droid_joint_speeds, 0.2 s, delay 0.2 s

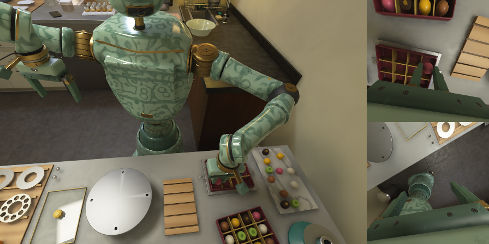R joints 136 52 -94 127 -97 119 -144, 343 -200 284, 0 1 -100, 0 -100 -1, 110. L joints 85 71 -81 113 -130 106 24, 437 355 66, 0 0 -100, 26 -97 0, 26. Torso joints 289. Base. Camera 707 243 659, -66 -7 -75, -16 99 4

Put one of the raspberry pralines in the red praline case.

[0.00, 0.01, 0.00, 0.00, 0.00, 0.00, 0.00, 0.00, -0.15, -0.03, -0.03, -0.04, -0.03, -0.19, 0.08, 0.78, 0.000, 0.000, 0.000, 0.00]
